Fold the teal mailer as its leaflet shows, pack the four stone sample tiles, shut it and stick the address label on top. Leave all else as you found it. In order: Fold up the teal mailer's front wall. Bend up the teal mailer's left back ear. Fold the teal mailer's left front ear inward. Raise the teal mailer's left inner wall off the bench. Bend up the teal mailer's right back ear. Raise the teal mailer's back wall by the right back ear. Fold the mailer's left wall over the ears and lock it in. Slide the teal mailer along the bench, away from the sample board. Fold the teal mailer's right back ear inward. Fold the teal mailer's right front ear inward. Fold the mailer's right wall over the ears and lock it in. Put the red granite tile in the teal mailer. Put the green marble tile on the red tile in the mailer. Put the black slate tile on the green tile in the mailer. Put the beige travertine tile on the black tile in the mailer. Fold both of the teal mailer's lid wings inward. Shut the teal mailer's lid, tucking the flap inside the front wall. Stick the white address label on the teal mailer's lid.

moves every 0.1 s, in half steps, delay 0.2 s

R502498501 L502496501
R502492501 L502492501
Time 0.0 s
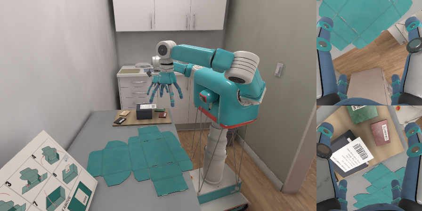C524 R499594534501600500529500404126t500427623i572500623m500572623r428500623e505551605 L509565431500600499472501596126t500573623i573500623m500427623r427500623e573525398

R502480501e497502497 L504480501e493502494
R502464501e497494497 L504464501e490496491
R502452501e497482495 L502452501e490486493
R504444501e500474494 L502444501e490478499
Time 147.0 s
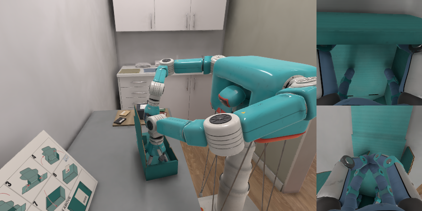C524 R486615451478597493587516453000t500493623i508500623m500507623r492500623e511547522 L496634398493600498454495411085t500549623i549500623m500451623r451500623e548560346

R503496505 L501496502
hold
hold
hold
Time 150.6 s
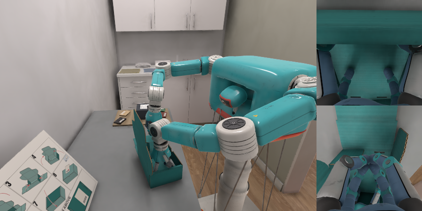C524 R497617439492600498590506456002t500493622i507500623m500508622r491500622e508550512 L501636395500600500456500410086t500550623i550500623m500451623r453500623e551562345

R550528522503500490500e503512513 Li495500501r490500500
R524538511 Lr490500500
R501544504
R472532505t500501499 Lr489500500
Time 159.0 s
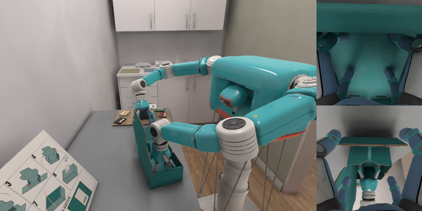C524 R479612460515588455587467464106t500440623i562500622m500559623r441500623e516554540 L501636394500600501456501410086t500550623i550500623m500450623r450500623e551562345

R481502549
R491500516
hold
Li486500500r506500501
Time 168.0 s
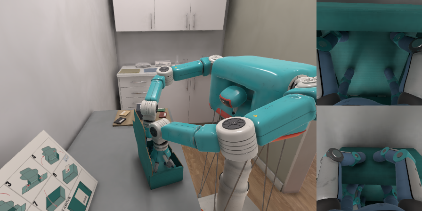C524 R488630425491599495589506455018t500483618i518500619m500514619r487500619e509552495 L501636395500600501457500410086t500550623i549500623m500451623r451500623e551562345

R492472500490502539500i484500491m500486491r514500491
R492472500490498539500t500505497i485500492m500487492r512500493
R494472498493494540500t500504498i486500493m500489493r510500494 Li494500501
R496474499498490537500t500503498i487500494m500490494r508500495
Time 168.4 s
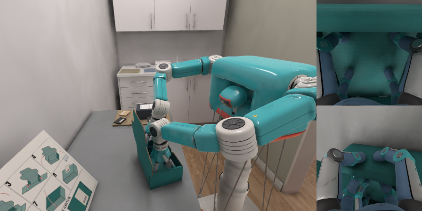C524 R486627425464592487585527454016t500483619i518500620m500512618r489500618e508549499 L501636395500600501457500410087t500550623i546500623m500450623r451500623e551562345

R499478498501486535500i489500494m500491494 Li496500502m500501500r505500501
R501480498504482532500t500503498i491500495r505500496 Li497500502
R501482496509478529500i492500496m500490494r503500498 Li498500502
R503490497514476525500t500501499i491500495r499500500 Li499500502
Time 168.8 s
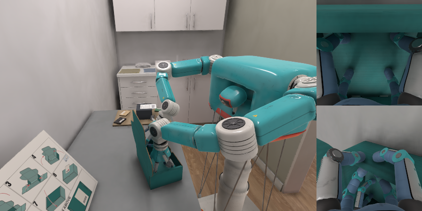C524 R485623425442579482578548461017t500482619i516500619m500513619r492500616e508548499 L501636395500600501457500410087t500550623i545500623m500450623r451500623e551562345

R501494496518474519500t500506499i485500493m500487494r506500499 Li500500501
R499494498521474514500t500505499 Li501500501
R499494496526474511500m500489495r507500498 Li502500501
R497498497525476509500t500490506i505500503m500514506r483500508
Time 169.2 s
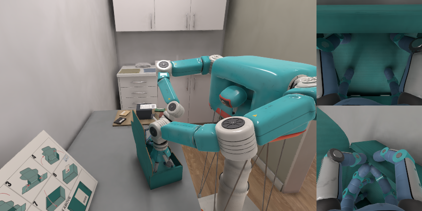C524 R486622424434571477575564481008t500487617i518500620m500509617r495500615e508545497 L501636395500600500457500410086t500550623i545500623m500450623r451500623e551562346

R496502499519480507500i506500504m500517507 Li503500501m500501500
R498506501514488504500i507500504m500516506 Li504500502r504500501
R499508502i504500503m500515505 Li505500502
Ri501500501m500513505 Li506500502
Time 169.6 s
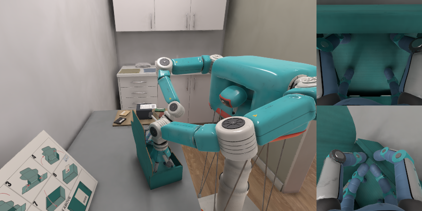C524 R485620423432570477571570504020t500480622i521500623m500514620r483500622e508542494 L501636395500600500457500410086t500550623i545500623m500450623r451500623e551562346

Ri499500499m500513504
R500498500500500500500i498500499m500513504 L500498500500500500500i507500501
Ri498500499 Li508500501r503500500
R499500502 Lr502500500
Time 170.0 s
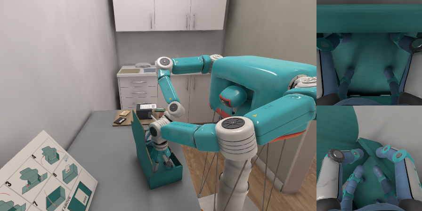C524 R485620423432570477571571505029t500479623i523500624m500521623r479500623e508542494 L501636395500600500457500410086t500550623i545500623m500451623r452500623e551562346

Li501500499r498500499
Rm500504501
Ri498500499m500502500 L500500500i499500499r497500499
Rm500501500 Lr497500500
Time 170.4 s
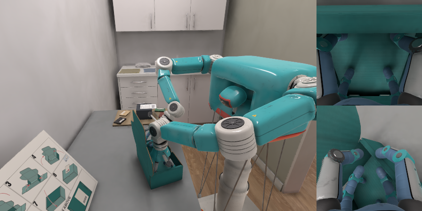C524 R485620423432569477570571505035t500479623i523500624m500527625r479500623e508542494 L501636395500600500457500410086t500550623i551500624m500451623r454500623e551562346

Rm500500501 Li499500500
R501504502m500499500 L502500501
R500514508501500498500i497500499m500498500 L504512499
R498524516503500497500m500498499 L507522496i499500500
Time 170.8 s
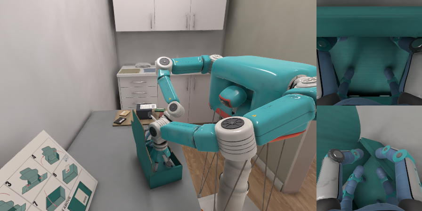C524 R485620423432570477571571505034t500479623i523500623m500526625r479500623e508542494 L501636395500600500457500410085t500550623i550500623m500451623r451500623e551562346

R496524514m500499500 L507524496
R495520509i501500500 Lm500500501
R495522509 L505524497i499500502r500500501
R494524509t500502500m500505502
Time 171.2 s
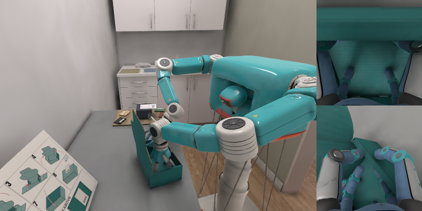C524 R485623424433570477571570506028t500477623i520500623m500519622r479500623e508544495 L501636395499600501457500410086t500550623i549500622m500451622r450500623e551562346

R492528508
R492532508t500505500m500507502 Lr501500501
R492534508t500507499m500506502 Li500500502m500501501
R492534508t500510498 Lr502500501
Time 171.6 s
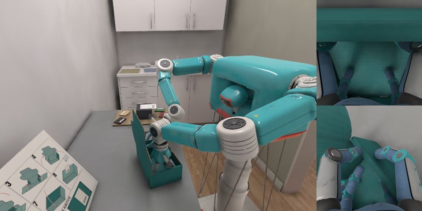C524 R486624424431569477570571506034t500473624i522500623m500520623r479500623e508545494 L501636395500600501457501410086t500550623i548500622m500450623r449500623e551562346

R490534508t500513497m500504501
Rt500514497 Li501500502r503500500
R490530506t500516497
R491530504t500517496m500501500 Li502500502r504500500
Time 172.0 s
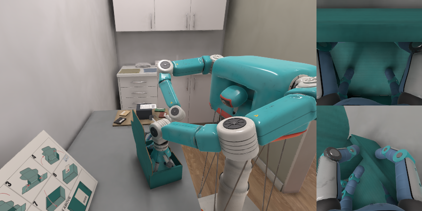C524 R486625424430568477568573506040t500471625i522500623m500524624r479500623e509546494 L501636395500600501457500410086t500550623i548500623m500450623r449500623e551562346

Rt500519495m500499500
R491532504t500520495
Rt500521494 Lm500502500r504500500
Rt500522493m500498499 Li503500502
R493532504t500522493m500497499 Lr505500500
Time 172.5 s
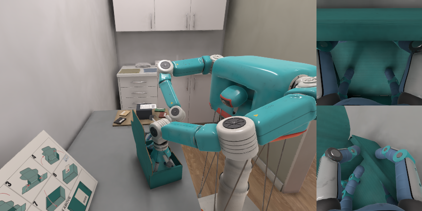C524 R486625424429567477568573505039t500472625i522500623m500524624r479500623e509547493 L501636395500600500457500410086t500550623i548500623m500450623r450500623e551562346

R490524506503498488500t500523492 L503530497
R488516507t500524491m500497499 L503532497m500502501
R486510507503498488500t500523491m500497499 Li504500502
R487504509503498490500t500522491m500496499 Lr505500501
R489504510m500495499
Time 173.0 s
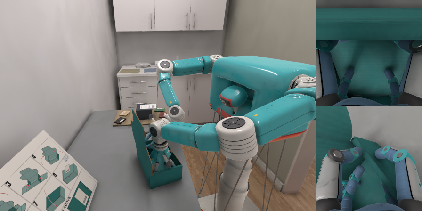C524 R485624424430568476568573506033t500478624i522500623m500524624r479500623e508545494 L501636395500600500456500410086t500550623i548500623m500450623r450500623e551562346

R491504510t500516492m500492498
R492502512503500495500m500490497
R494502513t500511493m500489496 Lr504500501
Rt500509494m500487496 Lm500502500
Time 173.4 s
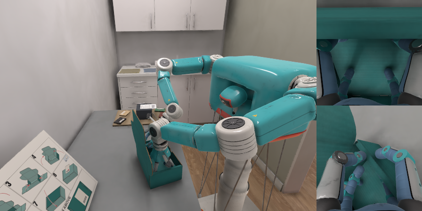C524 R483623424432569475570571507029t500485622i522500623m500528625r479500623e508543496 L501636395501600501456501410085t500550623i549500623m500451623r451500623e551562346

Rt500507495m500486495 Li503500501
Rt500505497m500485495 Lr503500501
Rt500504497m500485494
Rt500502498m500484494
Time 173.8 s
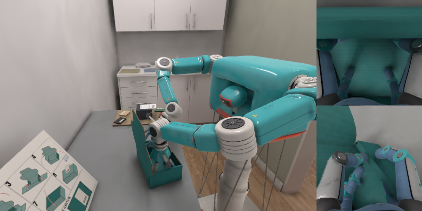C524 R483622424433570475571570508027t500487620i522500623m500527625r479500623e508543496 L501636395500600501456501410085t500550623i550500623m500451623r452500623e551562346

Rt500501499
Rt500501500m500485494
Rt500500501 L505532495498500499500
R494500509t500499501 Lr502500501
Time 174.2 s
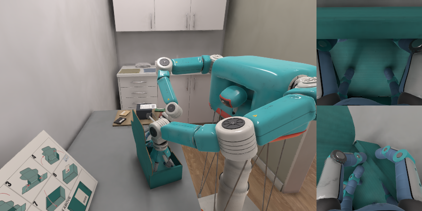C524 R484623425434571475571570508024t500485620i522500623m500522623r479500623e508543496 L501636395500600501456501410085t500550623i550500623m500451623r452500623e551562346

R496498501t500498501 Li502500502r502500502
R497496495502500501500t500495501i503500500m500492495r497500500 Lm500501500
R495496495502498501500t500494501m500495496 Lr501500502
R495498497504498501500t500493501m500499498r496500500
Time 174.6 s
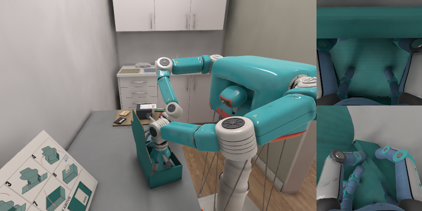C524 R484623424434571476571570508021t500482622i522500623m500517622r479500623e508543495 L501636395500600501456501410085t500550623i550500623m500451623r452500623e551562346

R494500498504498501500t500493501i504500500m500503500r496500500
R496502499504498501500m500506501r496500500 Li500500501r500500501
R496504499t500495500i505500500m500510501r495500500 Lr499500501
R496506499502496501500m500512502
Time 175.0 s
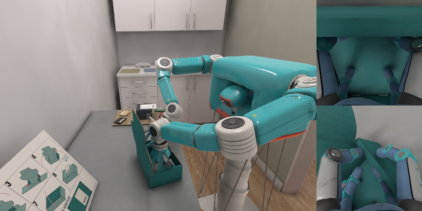C524 R484623424434571476571570510030t500474623i526500623m500517620r475500623e508543494 L501636395500600500456500410085t500550623i551500623m500451623r452500623e551562346

R498508499504496501500t500495500i506500500m500516503r494500500 Li500500502
R498506499i504500500m500515503r496500500 Li499500502m500500501r498500501
R498506499502498501500t500494500i506500500m500517502r494500500
R498504499502496501500t500496500m500514501
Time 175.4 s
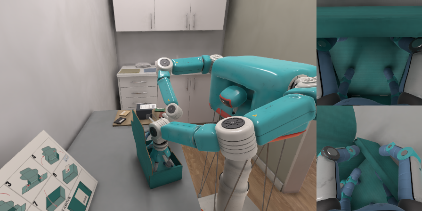C524 R484624423434571476570570513045t500469623i531500623m500528621r469500623e508543494 L501636395500600500456500410085t500550623i551500623m500451623r452500623e551562346

R498502501t500496500i504500500m500512500r496500500 Lr497500501
R497500503502498501500m500508500
R496500507m500505500 Li498500502
R494498507m500502501 Lr496500501
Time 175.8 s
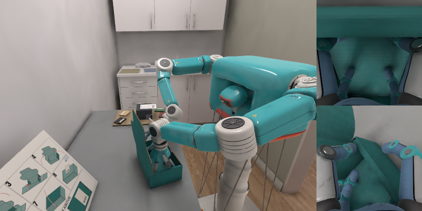C524 R484625424434571476570570515064t500464623i536500623m500542623r464500623e508543494 L501636395500600501456501410085t500550623i550500623m500451623r452500623e551562346

R494498509m500500501 Lm500499500
R493498511m500498501 Li498500502r496500501
Rm500496500 Lr496500501
R494498509m500495500
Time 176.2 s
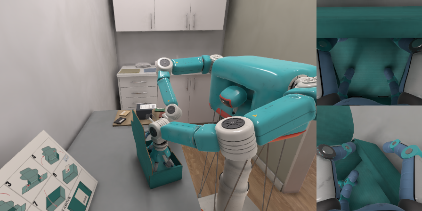C524 R484625425434571476569570515067t500463623i537500623m500544623r464500623e508543495 L501636395500600501456501410085t500550623i550500623m500451623r452500623e551562346

R494498509502498501500m500494500 Lr496500501
Rm500493500
Rm500492499
Rm500491499
Rm500491499 Li498500501r495500501
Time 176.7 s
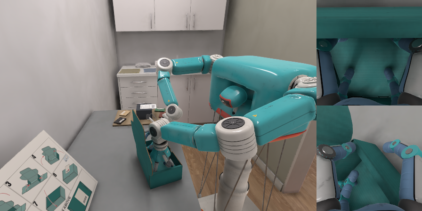C524 R484625425433571476570570515064t500463623i537500623m500541623r464500623e508543495 L501636395500600500456500410085t500550623i550500623m500451623r451500623e551562346

R492502508m500490499
R492508508m500490499
R492512508m500490499
R492516508
R490518508m500493499
R490520508m500495499
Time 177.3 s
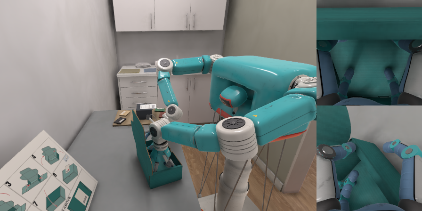C524 R484626425434571476570570515059t500463623i537500623m500536623r464500623e508544494 L501636395500600501456500410086t500550623i549500623m500450623r451500623e551562346

R490524508m500497499 Li499500502
R490526508t500504500m500499500
R490524508t500504500i496500500m500496500r505500499
Rt500508499i491500498m500493499r510500498 Lm500501501
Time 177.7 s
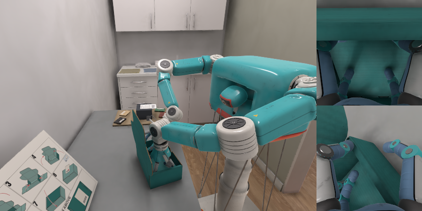C524 R484627425433570476569571515059t500459623i537500623m500531622r464500623e508546494 L501636395500600500456500410086t500550623i549500623m500450623r450500623e551562346

R491520504
R490520499 Li500500502
hold
Ri499500500r501500500
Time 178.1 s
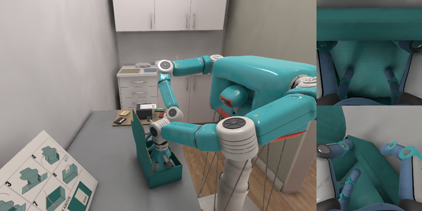C524 R484628425432569476568572515058t500458623i529500621m500529622r472500622e509547494 L501636395500600500456500410086t500550623i548500623m500450623r450500623e551562346

Li501500502r497500501
Rt500507500i502500501m500499500r498500501
R493516502t500505500i504500501m500501500r495500501
R494506500i505500501m500502501r495500501
R492494498t500504501i505500501m500503501r495500501 Li502500502
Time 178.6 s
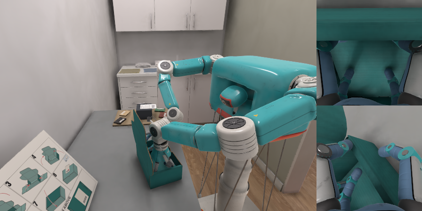C524 R484628424432569476568572515057t500458622i529500622m500528622r472500622e509547494 L501636395500600500456500410086t500550623i548500623m500450623r450500623e551562346

R496502499500500500500t500505500i502500500m500502500r498500500 L496502499500500500500m500501500
Ri501500500
Rm500499500
Li500500499m500499500r500500499
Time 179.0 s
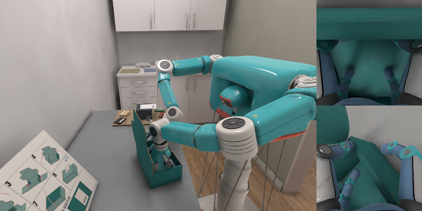C524 R484628424431568476567573514058t500459623i533500622m500530622r468500623e509547494 L501635395501600501456501410085t500550623i550500625m500451624r449500624e551562346

hold
Ri499500500m500499500 Lr501500499
R500496500501500496500 Lr502500500
R499484498502498494500t500504500m500498499r501500500
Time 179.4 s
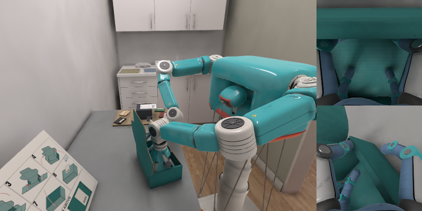C524 R484628424431568476567573515058t500459622i533500622m500530623r468500622e509546494 L501636395500600500456500410086t500550623i550500624m500451624r448500623e551562346

R497470495503500490500t500507500i495500499m500494498r505500499 Lr502500500
R500458494502504484500t500507500i493500499m500492498r507500499 Li499500500
R502456494502506476500t500507499i491500498m500492498r509500498 Lr503500500
R503458495504506468500t500508499i491500498m500493499r509500498 Lm500500499
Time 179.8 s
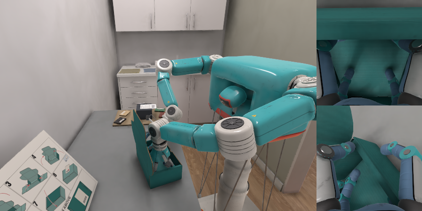C524 R483624424435572477571569515049t500465623i530500622m500527622r470500622e508541494 L500636395500600501456501410086t500550623i551500623m500451623r449500623e551562346

R506470500509502465500t500500501i505500502m500508503r495500502
R513484506513494466500t500498501
R516494510514490464500t500497501m500510502 Li498500500r503500500
R513496512513492468500
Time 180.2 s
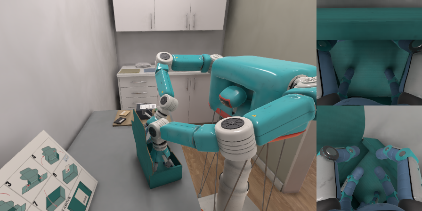C524 R485617423453586483585550516041t500470622i526500622m500525622r475500622e509533495 L500636395500600501456501410085t500550623i551500623m500451623r450500623e551562346

R509498506m500502500r498500500
Li497500500m500500501
Lr502500501
hold
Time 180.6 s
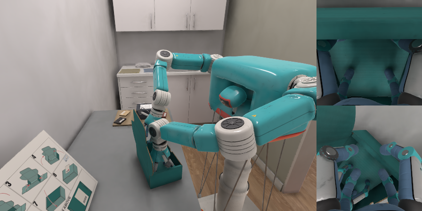C524 R487617425469594487591534523050t500468623i531500623m500532623r469500623e509532496 L500636395500600500456501410085t500550623i551500623m500451623r450500623e551562346

L502498501i497500500
Lr502500501
hold
R502496501 Li501500500
hold
R505496503504498493500 Lr501500500
R512498509510494478500
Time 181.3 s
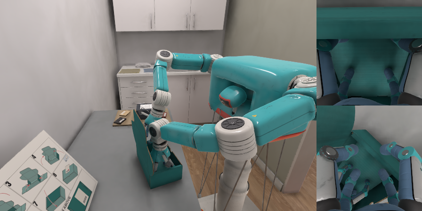C524 R487617425469594487591534523050t500468623i531500623m500532623r468500623e509532496 L500636395500600501456501410086t500550623i548500623m500451623r452500624e551562345

R517498513515490469500 L502502501
R517498513516490465500
R512502509515492469500
R507510506510494478500
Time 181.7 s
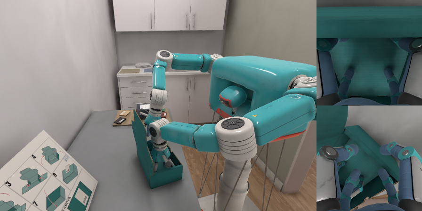C524 R490617427485599494594516530050t500468623i531500623m500532623r468500623e508534496 L500636395500600501456501410086t500550623i549500623m500451623r452500623e551562346

R506518502506496487500 Lr499500499
R502522501
R500526500 Lm500500499
R501536502 Lr499500500
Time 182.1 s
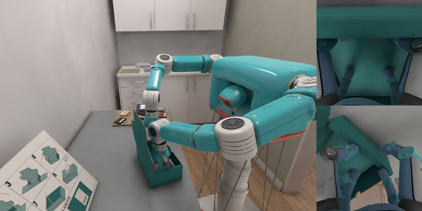C524 R492619428500600500594500534050t500468623i531500623m500532623r468500623e509538493 L500636395500600501456501410086t500550623i549500623m500451623r452500623e551562346

R501540502 Li501500501
Rt500499501m500499502 Li501500501
hold
Rt500498502m500498503
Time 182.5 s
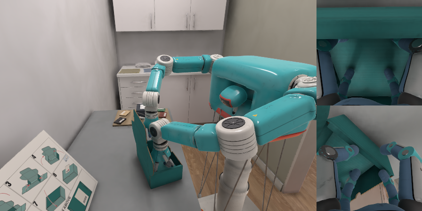C524 R491620428500600500594500534050t500469622i531500623m500533621r468500623e509539493 L501636395500600500456500410085t500550623i548500623m500451623r451500623e551562346

Rm500498504
R501528502 L496476499
R501510502t500498502 L496430499i502500500
R501492502t500498502m500498504e499488502 L500400494t500492500i491500500m500509501r509500500
R501474502m500499503e498478506 L508400488t500488500i489500499m500513500r513500500
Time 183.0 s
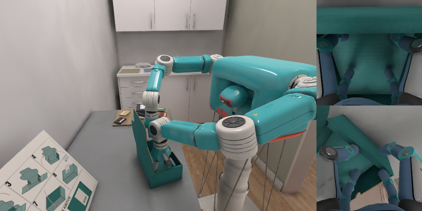C524 R492619428501600500594499534050t500468623i531500623m500531623r468500623e509539493 L501629395500600500456500410086t500550623i549500624m500451623r451500623e551558344

R502468501498524501500t500492500i509500500m500509501r492500500 L519418474t500489500i489500499m500513500r512500500
R502476501499566502500t500485499i517500500m500517498r483500500 L530440456t500488500i488500500m500512500r512500500
R502492501500594500500t500482499i520500500m500521498r480500500e502488499 L538464442t500488500i488500500m500512500r512500500
R500498500500604500500e502486492 L543476433500498500500t500488500i488500500m500512500r512500500
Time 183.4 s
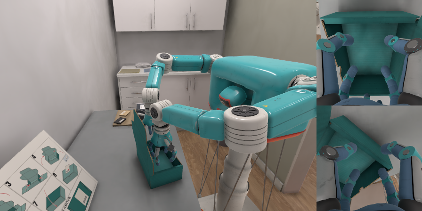C524 R492615428500600500599500512064t500460624i538500623m500537625r462500623e509535494 L504612389500600500456500410060t500537623i538500623m500464623r463500623e553548335

R504498524500584500500 L548480428t500497499i496500499m500504499r504500499
R513496566499550502500 L548478428t500489497i484500495m500516495r516500495
R519498598499526502500 L548482430t500499500i498500500m500501500r502500500
R519496607500516500500e503474596 L546482430t500491497i488500496m500512496r512500496
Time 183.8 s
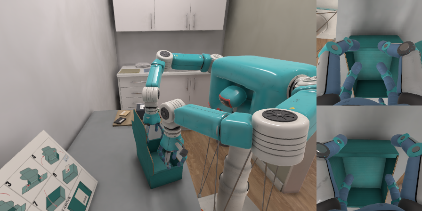C524 R493615434500600500589500455091t500448623i552500623m500552624r448500623e508531499 L514608373500600500457500410039t500526622i527500622m500475622r474500622e563544320

R519496605500514500500e510474594 L536486443498498499500t500502501i503500502m500496502r496500502
R519496605500516500500e516476593 L520492472t500495498i493500498m500507498r506500498
R519496607501516498500 Lt500504502i505500503m500494503r494500503
R517498604501516498500
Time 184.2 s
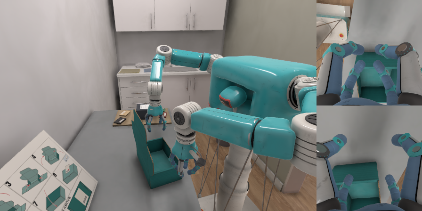C524 R497614457499600500583500444092t500448623i552500623m500553624r448500623e510526520 L521605362500600500458500409029t500522621i521500621m500480621r480500621e573542311

R519498605500516500500
R519496605500516500500
R519496605500516500500
R519496605500516500500e555488581
